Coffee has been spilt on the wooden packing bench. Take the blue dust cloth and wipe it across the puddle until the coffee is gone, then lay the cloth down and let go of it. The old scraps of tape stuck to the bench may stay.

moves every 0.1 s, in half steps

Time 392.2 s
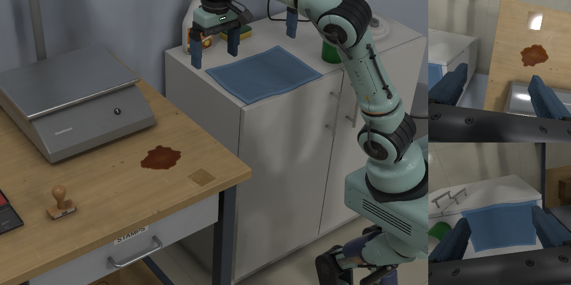C536 R569720689500600500419500441094e641665669 L507703617500600500420500441094e572658582

hold
R513500508 L505504514
R531500519 L514510532
R560500538 L525518561
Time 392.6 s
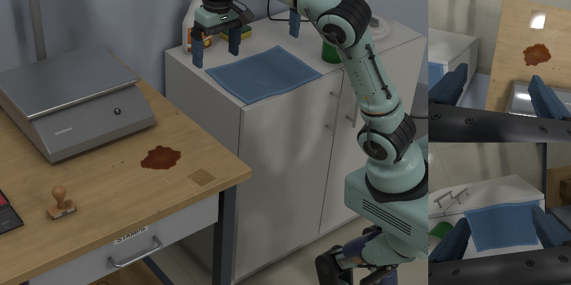C536 R572720691500600500419500441094e643664670 L508704620500600500420500440094e572658583

R583500553 L534526584
R600500563 L539532600
R604500565 L543534610
R607498565 L544534611
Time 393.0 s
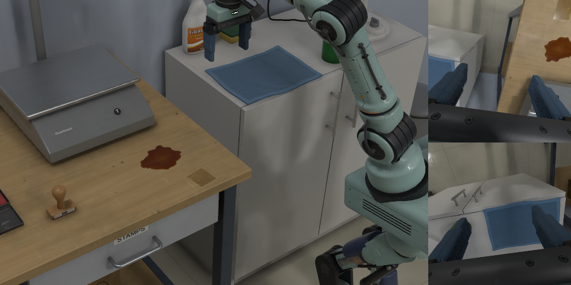C536 R590720702500600500419500441094e657660672 L515709638500600500420500440094e570658587

R607500565 L544534611
R608500567 L543536610
R607500568 L543538610
R606500566 L545542609
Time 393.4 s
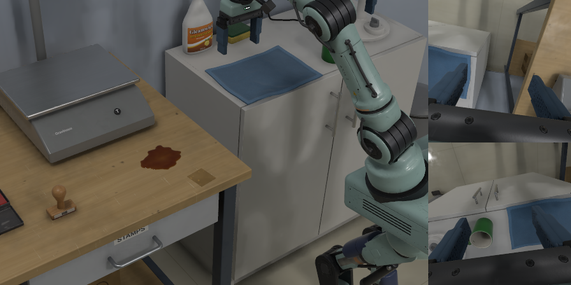C536 R610720714500600500419500441094e671658673 L524716658500600500420500440094e567661596

R600500563 L544546607
R585500552 L542550605
R563500538 L541554604
R537500523 L540558602
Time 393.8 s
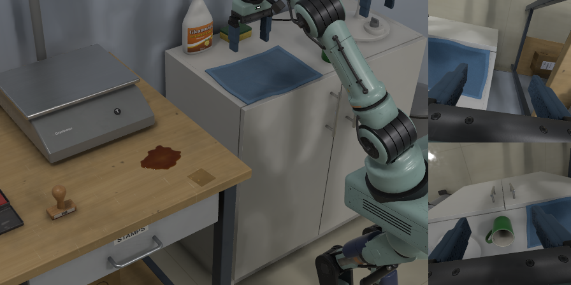C536 R624720723500600500419500441094e679658672 L531724676500600500420500440094e564666609

L539562600
L538566596
R500500500 L538570596
L537572592
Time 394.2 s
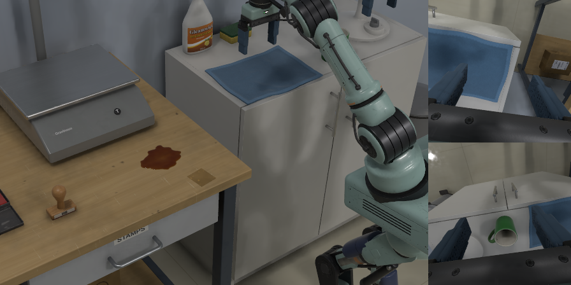C536 R626720724500600500419500441094e680658672 L538738696500600500420500440094e563674624

L534576591
L534580587
L534584584
L532584581
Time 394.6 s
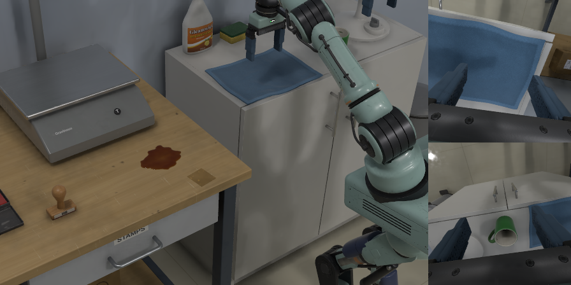C536 R626720724500600500419500441094e680658672 L545753712500600500420500440094e565686639

L530582575
L524572559
L516554543
L509532526
